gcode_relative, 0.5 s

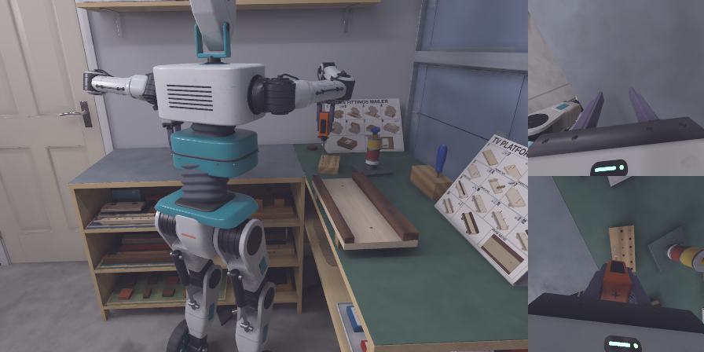R 607 -206 191, -2 0 -100, -2 -100 0, 42. L 296 419 102, 0 0 -100, 96 29 0, 60. Base. Camera -836 -658 542, 82 44 -36, 47 -88 -2

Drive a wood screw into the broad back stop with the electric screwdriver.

T1 G91 G1 X-0.4 Y1.1 Z-12.2 A0.0 B0.0 C0.0 S31.7
